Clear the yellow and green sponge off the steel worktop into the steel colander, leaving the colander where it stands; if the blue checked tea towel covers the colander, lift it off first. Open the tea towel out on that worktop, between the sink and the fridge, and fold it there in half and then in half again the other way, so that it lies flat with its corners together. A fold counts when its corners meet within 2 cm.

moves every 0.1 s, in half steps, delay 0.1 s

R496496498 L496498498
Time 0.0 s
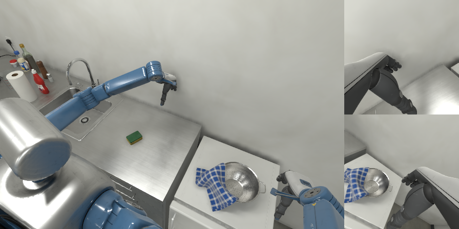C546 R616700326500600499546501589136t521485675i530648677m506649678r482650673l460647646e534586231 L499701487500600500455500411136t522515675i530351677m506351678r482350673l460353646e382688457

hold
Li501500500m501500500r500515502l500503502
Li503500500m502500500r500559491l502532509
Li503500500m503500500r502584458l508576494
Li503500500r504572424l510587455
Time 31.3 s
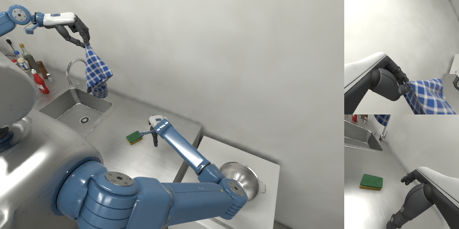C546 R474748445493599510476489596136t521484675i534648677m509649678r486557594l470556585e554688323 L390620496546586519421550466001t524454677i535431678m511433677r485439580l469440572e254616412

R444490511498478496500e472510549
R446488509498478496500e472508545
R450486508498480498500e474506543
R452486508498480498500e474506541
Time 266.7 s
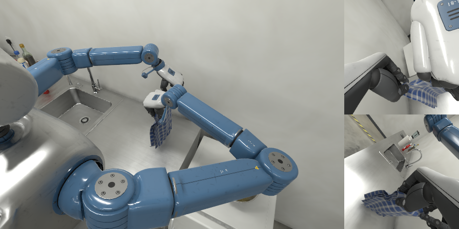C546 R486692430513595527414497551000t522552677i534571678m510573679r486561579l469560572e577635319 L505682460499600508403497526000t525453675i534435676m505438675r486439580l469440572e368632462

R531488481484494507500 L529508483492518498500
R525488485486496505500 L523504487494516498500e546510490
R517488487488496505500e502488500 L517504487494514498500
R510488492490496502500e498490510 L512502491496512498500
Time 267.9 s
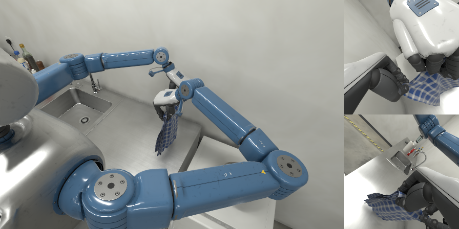C546 R496688424504599511411499545000t522552677i534571678m510573679r486561579l469560572e579631315 L515685454501600499411501545000t524453675i534435676m505438675r486439580l469440572e381636459

hold
hold
hold
hold
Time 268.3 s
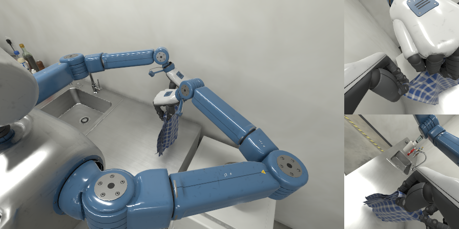C546 R496688424504599511411499545000t522552677i534571678m510573679r486561579l469560572e579631315 L515685454501600499411501545000t524453675i534435676m505438675r486439580l469440572e381636459

hold
hold
hold
hold
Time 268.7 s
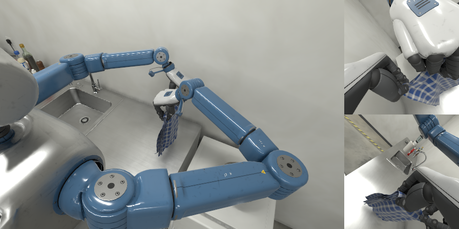C546 R496688424504599511411499545000t522552677i534571678m510573679r486561579l469560572e579631315 L515685454501600499411501545000t524453675i534435676m505438675r486439580l469440572e381636459

hold
hold
hold
hold
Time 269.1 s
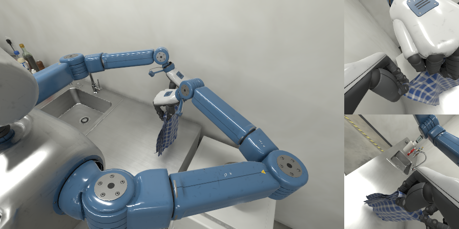C546 R496688424504599511411499545000t522552677i534571678m510573679r486561579l469560572e579631315 L515685454501600499411501545000t524453675i534435676m505438675r486439580l469440572e381636459

hold
hold
R480492505 L482488507
R465484514 L467480516
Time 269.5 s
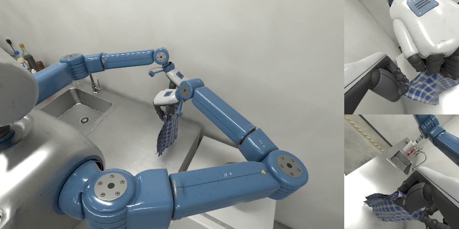C546 R496688424504599511411499545000t522552677i534571678m510573679r486561579l469560572e579631315 L515685454501600499411501545000t524453675i534435676m505438675r486439580l469440572e381636459

R451478520500500498500 L451472524
R443474525 L443470529
R439472527 L439466529
R439472525e481488561 L441466529
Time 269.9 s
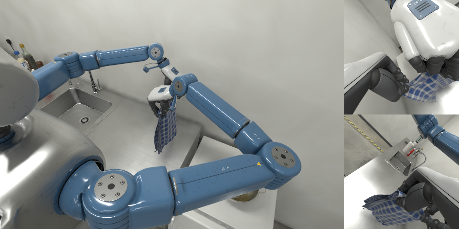C546 R487685428504599511411499545000t522552677i534571678m510573679r486561579l469560572e577631324 L507681458501600499411501545000t524453675i534435676m505438675r486439580l469440572e373635461

R441472523 L443466527
R443472525 L443466527e466482508
R443472525 L443466527
R441472525 L443466529
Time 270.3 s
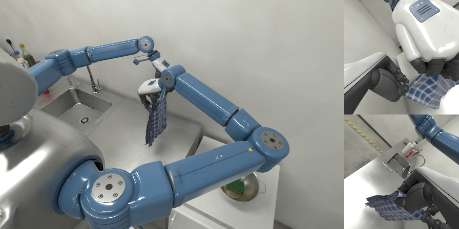C546 R474679435505599510411500545000t522552677i534571678m510573679r486561579l469560572e572628339 L494673465502600499411502545000t524453675i534435676m505438675r486439580l469440572e360631463

R439472525 L443466529
R441474523 L443466527
R451478518e476486545 L453470522
R465482514 L465480518
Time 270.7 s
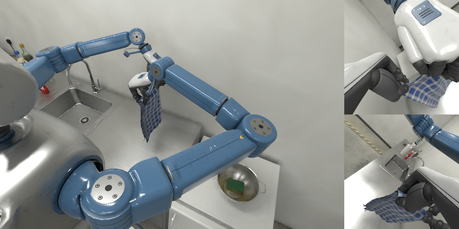C546 R464674440505599510411500545000t522552677i534571678m510573679r486561579l469560572e567626348 L484667470502600499411502545000t524453675i534435676m505438675r486439580l469440572e353630464

R480488505 L482488509
L494492502
L500496498e514492501
hold
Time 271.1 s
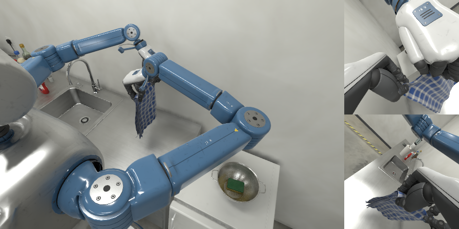C546 R459672442505599511411500545000t522552677i534571678m510573679r486561579l469560572e565624352 L479665473502600499411502545000t524453675i534435676m505438675r486439580l469440572e350629464

hold
hold
L496496500502500500500
hold
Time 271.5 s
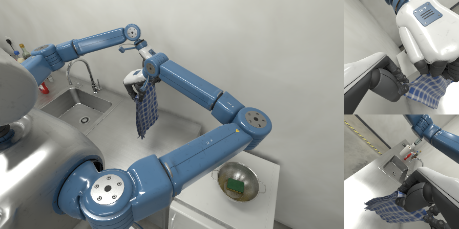C546 R460672442505599511411499545000t522552677i534571678m510573679r486561579l469560572e565624352 L479665472501600499411501545000t524453675i534435676m505438675r486439580l469440572e350628464

hold
R498498496 L500498498
hold
hold
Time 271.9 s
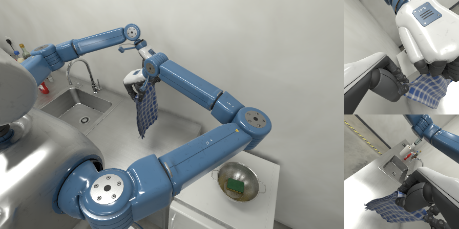C546 R460672442505599511411499545000t522552677i534571678m510573679r486561579l469560572e565624352 L479665473501600499411501545000t524453675i534435676m505438675r486439580l469440572e350628464

hold
hold
hold
hold
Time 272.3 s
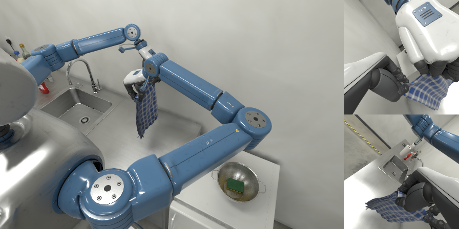C546 R460672442505599511411499545000t522552677i534571678m510573679r486561579l469560572e565624352 L479665473501600499411501545000t524453675i534435676m505438675r486439580l469440572e350628464

hold
hold
hold
hold
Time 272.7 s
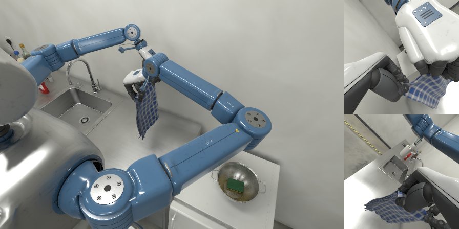C546 R460672442505599511411499545000t522552677i534571678m510573679r486561579l469560572e565624352 L479665473501600499411501545000t524453675i534435676m505438675r486439580l469440572e350628464

hold
hold
hold
hold
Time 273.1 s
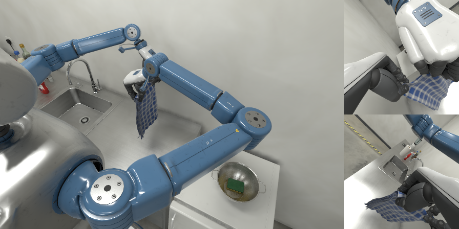C546 R460672442505599511411499545000t522552677i534571678m510573679r486561579l469560572e565624352 L479665473501600499411501545000t524453675i534435676m505438675r486439580l469440572e350628464

hold
hold
hold
hold
